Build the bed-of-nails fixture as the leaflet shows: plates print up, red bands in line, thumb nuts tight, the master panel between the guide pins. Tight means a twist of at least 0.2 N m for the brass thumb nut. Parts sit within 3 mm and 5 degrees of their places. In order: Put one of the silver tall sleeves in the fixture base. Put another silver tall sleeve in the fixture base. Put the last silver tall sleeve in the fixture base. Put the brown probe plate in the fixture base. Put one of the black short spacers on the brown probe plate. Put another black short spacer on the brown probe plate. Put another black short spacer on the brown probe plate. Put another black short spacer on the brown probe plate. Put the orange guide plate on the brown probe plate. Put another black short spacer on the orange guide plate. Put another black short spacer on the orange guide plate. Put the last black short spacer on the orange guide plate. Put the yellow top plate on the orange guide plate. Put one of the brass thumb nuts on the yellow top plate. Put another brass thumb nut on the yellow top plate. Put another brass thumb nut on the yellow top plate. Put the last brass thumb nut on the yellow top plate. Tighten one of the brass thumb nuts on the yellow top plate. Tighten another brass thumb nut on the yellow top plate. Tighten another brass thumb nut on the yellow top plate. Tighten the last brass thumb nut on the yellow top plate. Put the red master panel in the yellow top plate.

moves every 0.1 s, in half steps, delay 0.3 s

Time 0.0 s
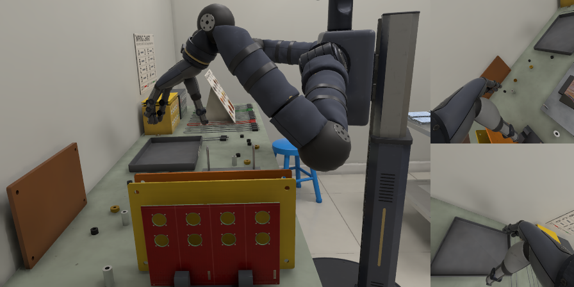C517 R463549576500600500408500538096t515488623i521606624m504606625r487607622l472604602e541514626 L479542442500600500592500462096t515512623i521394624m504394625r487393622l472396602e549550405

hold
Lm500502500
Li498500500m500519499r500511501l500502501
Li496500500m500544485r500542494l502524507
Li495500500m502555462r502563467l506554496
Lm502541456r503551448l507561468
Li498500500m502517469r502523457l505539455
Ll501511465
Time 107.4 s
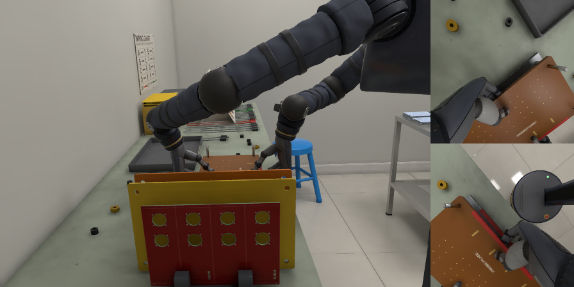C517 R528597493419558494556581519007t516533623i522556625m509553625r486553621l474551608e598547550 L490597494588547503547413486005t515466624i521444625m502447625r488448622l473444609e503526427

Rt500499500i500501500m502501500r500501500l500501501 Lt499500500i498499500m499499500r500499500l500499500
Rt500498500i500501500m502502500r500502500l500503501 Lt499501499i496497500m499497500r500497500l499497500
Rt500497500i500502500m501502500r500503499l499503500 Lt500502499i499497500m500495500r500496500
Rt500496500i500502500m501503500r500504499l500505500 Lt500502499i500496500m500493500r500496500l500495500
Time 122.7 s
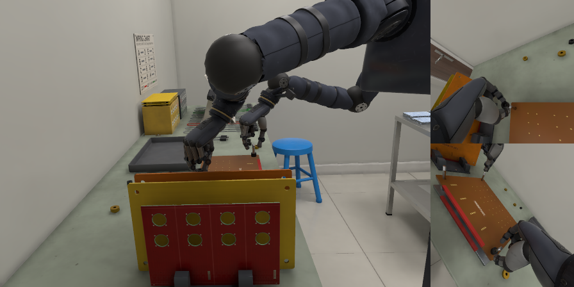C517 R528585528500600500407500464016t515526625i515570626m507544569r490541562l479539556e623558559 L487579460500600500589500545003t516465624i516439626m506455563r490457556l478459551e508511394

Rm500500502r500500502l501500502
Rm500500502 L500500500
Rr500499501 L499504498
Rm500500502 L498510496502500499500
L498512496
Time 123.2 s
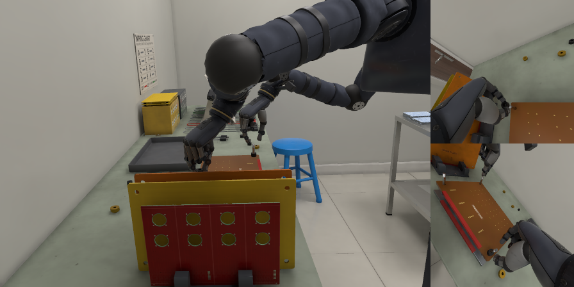C517 R528580528500600500407500464015t515526625i515568626m507544572r490541565l479539559e622557560 L487579460500600500589500545003t516465624i516439626m506455563r490457556l478459551e508511394

L499512498
L500514500
L501514502
hold
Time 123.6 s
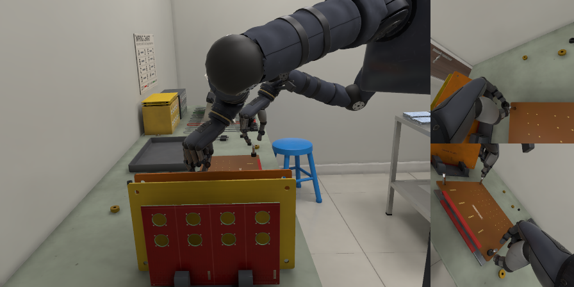C517 R528580528500600500407500464015t515526625i515568626m507544574r490540566l479539560e622557560 L486581459501600500589499545003t516465624i516439626m506455563r490457556l478459551e508511393

L500502500
hold
hold
R500492511t500497500i500502500 L502530499e497506508
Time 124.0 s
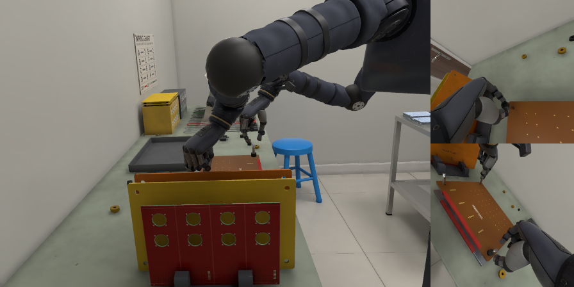C517 R528580528500600500407500464015t515526625i515568626m507544575r490540566l479539560e622557560 L486584459501600500589499545003t516465624i516439626m506455563r490457556l478459551e508512394

R500486529498502501500 L502556499t501487496i502513496e498516514
R502494558498506501500 L501544502t500496499i500505499
R503508584500512500500 L500520500t500501500i500499500
R504516597500516500500 Lt500502500i500498500
R505518599500518500500 Lt500503500i500497500
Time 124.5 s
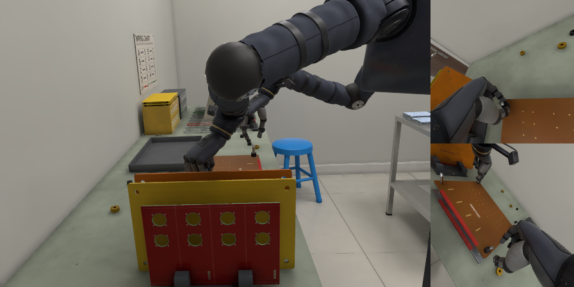C517 R528579532500600500406500465018t515524625i515570626m507544575r490540566l479539560e622556561 L487591459501600500589499545003t516465624i516439626m506455563r490457556l478459551e508514395

R505520599500520500500 Lt500504500i500496500
R503522599500522500500 L500496500t499507500i499494500m500499503r500502504l500501502
R503522599500522500500 L500476500i499493500m500501504r500501503l500502505
R503520599501522502500 L500454500i499498500m500501508r500502507l500501504
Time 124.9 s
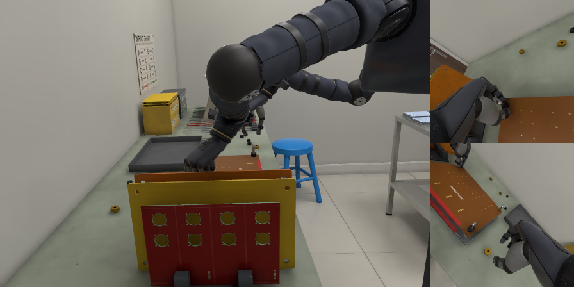C517 R529582553500600499403500477019t515523625i515570626m507544575r490540566l479539560e628554567 L487592459501600500589499545008t516468625i516436626m506455563r490457556l478459551e508515396

R505520601503522501500 L500444500t500501500r500500504
R505520599502522499500 L499446503t500502500i500500499m500499504r500500504l501500502
R503522599500522500500 L495462513500502500500t500502500m500500502r500500502
R503524599500520500500 L487478530500504500500i500499500m500500502r500500502l500500502
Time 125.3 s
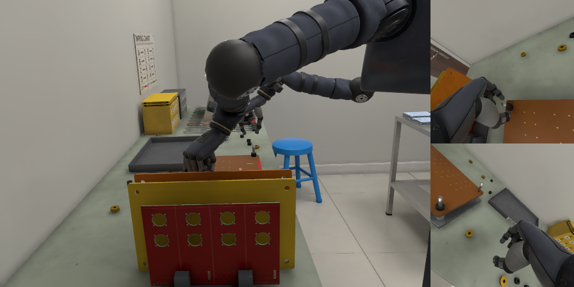C517 R530587575500600499400500494019t515523625i515570626m507544575r490540566l479539560e631552571 L487586459501600501589499545016t515474625i515430626m506457569r490459561l478460555e508513394

R503526595502516499500 L474496560500514500500l500500502
R502528589503514501500 L462510587500522500500m500500502r500501502e475520566
R502530563501510502500 L457518600500528500500
R501524532 L458522602500534500500
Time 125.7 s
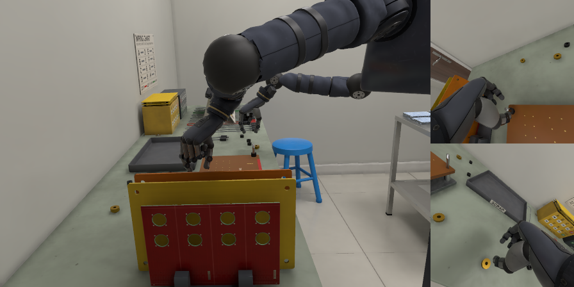C517 R531592597500600499400500509019t515523625i515570626m507544575r490540566l479539560e631549574 L484578464500600501590499543018t515476625i515430625m507456573r490459564l478460558e507511395

R500514511 L459524599501536502500l501501501
L458524598501538502500
L457524600501538502500e490510570
L457524600501538502500e492508571
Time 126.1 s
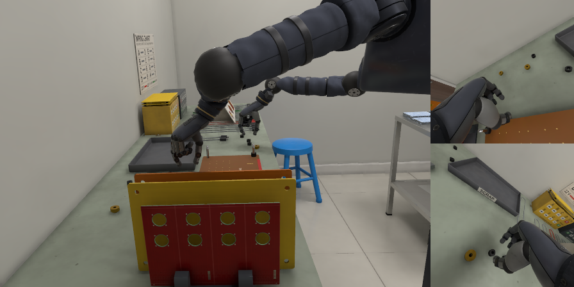C517 R531598609500600499401500515019t515523625i515570626m507544575r490540566l479539560e628547576 L475583486501600500598499521018t515476625i515429626m507456574r490460566l478460559e502516410

L457524600503538501500e497510571
L459526599503534501500e501510576
L458528598503530501500
L462530591501526502500
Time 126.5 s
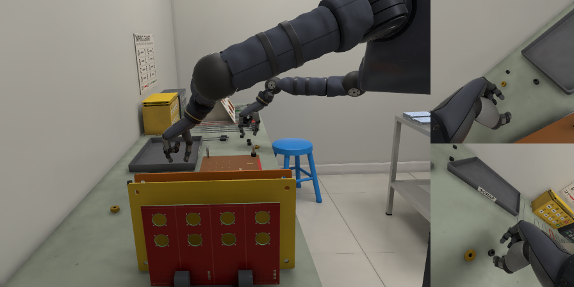C517 R531598609499600500401500515019t515523625i515570626m507544575r490540566l479539560e628547576 L466588508501600499600499492018t515476625i515429626m507456574r490460566l479461560e500519426

L472530565501518502500
L484528538
L493518514503502501500
hold
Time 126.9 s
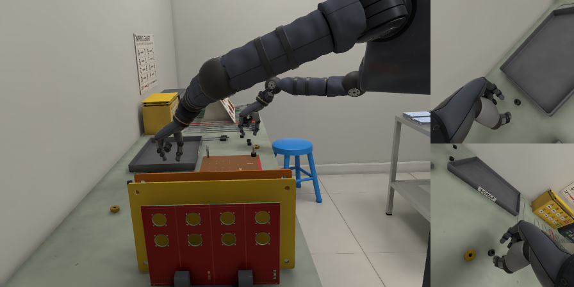C517 R531598609500600500401500515019t515523625i515570626m507544575r490540566l479539560e628547576 L458594529501600499596499471018t515476625i515429626m507456574r490460566l479461560e502522445

hold
hold
R501518502 L499522498
R503536501501500497500 L499542498499500503500
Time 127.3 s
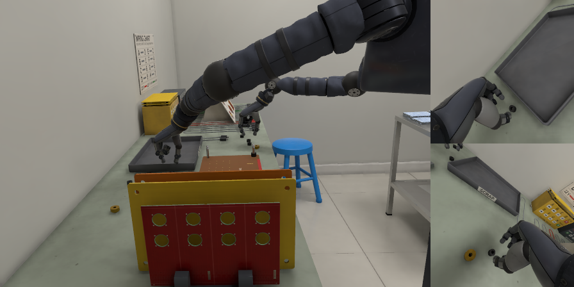C517 R531598609500600500401500515019t515523625i515570626m507544575r490540566l479539560e628547576 L456597532501600500595499469018t515476625i515429626m507456574r490460566l479461560e504524451

R502544499 L499548498
R499538498t500506500i499495500 L500538500t500495500i500505500
R502526499 L500526500t500494500i500506500
R502514499t500506500i500494500 L500514500i500506500
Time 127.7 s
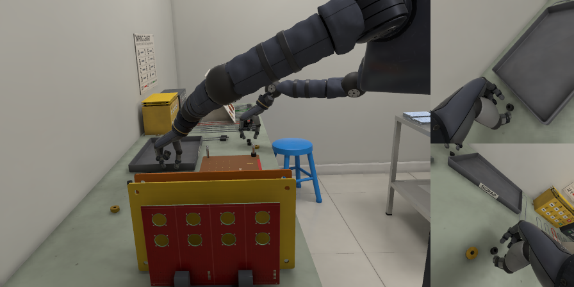C517 R531603609501600500401501515019t515523625i515570626m507544575r490540566l479539560e627548575 L456603532500600500595500469018t515476625i515429626m507456574r490460566l479461560e505526452

R500508500t500505500i501494500 Lt500495500i501506500
Rt500505500i501494500 Lt500495500i501507500
Rt500505500i501493500 Lt500495500i501507500
Rt500501499i500496499 Lt500495500i501507500
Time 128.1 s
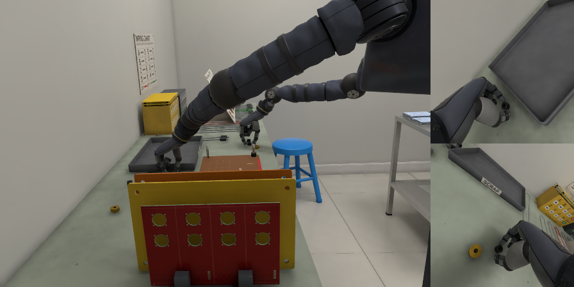C517 R532608609501600500401501515010t515529625i515564626m507544575r490540566l479539560e626549573 L456608532499600500595501469010t515471625i515435626m507456574r490460566l479461560e508529454

R502502499t501507498i501492497m500500499l500500499 L502504499t500495499i500507498
R502498499t501514496i502486495m500500497r500500497l500500497 L502500499t501489496i502512495m500500497r500500497l500499498
R500472500t502519494i503483494 L502476499t502483493i503518492l500500497e489482490
R497446499m500500497r500500497l501500497 L502448499t502482493m500500497r500500497
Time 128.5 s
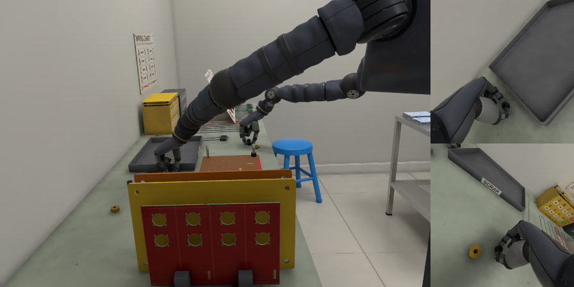C517 R531608609501600500401500515006t515531625i515561626m507544575r490540566l479539560e626548573 L455608532499600500595501469005t515468625i516439627m507456574r490460566l479461560e508529454

R496446491i503483494m500500497r500500497l501501498 L507446490500504500500t502481494i503517494m500500497r500500497l501500497
R489460474m500500497l501501498 L521462478499510498500m500500497r500500497
R471468445500498500500m500500497r500500497l500500498 L540470456499528498500t502482494m500500497r500500497l501499498
R458468420500494500500 L557472437500546500500i502518493m500500497r500500497l500500498
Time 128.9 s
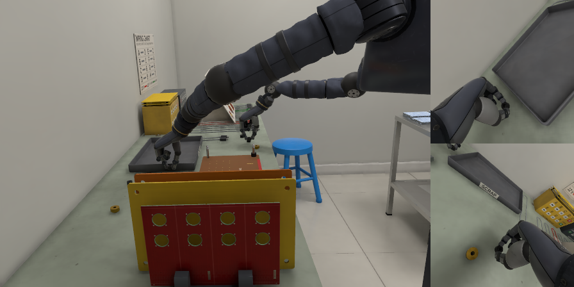C517 R531601609501600500401501515004t514533624i516559626m507544571r490540563l479539556e627548574 L456601531499600500595501469003t515467624i516441625m507456571r490460563l479461557e505526452

R451470406500492500500m500500497r500501497l500500498 L566476427502556499500e486468381
R450470402500492500500 L565480429501560497500m500500497r500499497l500500498e492458394
R451474404500492500500m500500497r500501498l500501498 L561482436499562498500
R452476407500492500500 L559484441499562498500t501483494m500500497l500499499
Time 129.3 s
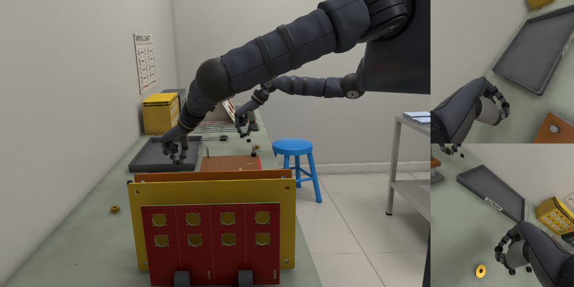C517 R524594596501600500401501512004t514533624i516559626m507544568r490540559l479540554e625548573 L466594521499600500584501446003t515466624i515440626m507456567r490460559l479460554e501521435

R451474406500492500500t504518494m500500497r500501499 L556482444499562498500
R451474404498492501500 L554484443499562498500m500499498r499499499l500499499
R451476406498492501500m500501498r499501499l500501499 L550484445501560497500
R452476407500492500500 L547486448501558497500
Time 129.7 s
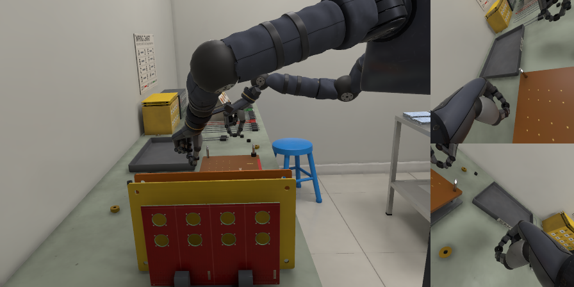C517 R513588574501600500400501506004t514533624i516559626m507544565r490541557l478541552e617550567 L479590507499600500551500414003t515466624i515440626m507456564r491459557l479460552e500513414

R453474409500492500500 L548486450500558500500r500498499l500499499
R453476409500492500500e450478467 L548486450500560500500
R452478407501494502500e449462483 L549484448499560498500
R452482407500494500500e448450491 L551482447501560497500
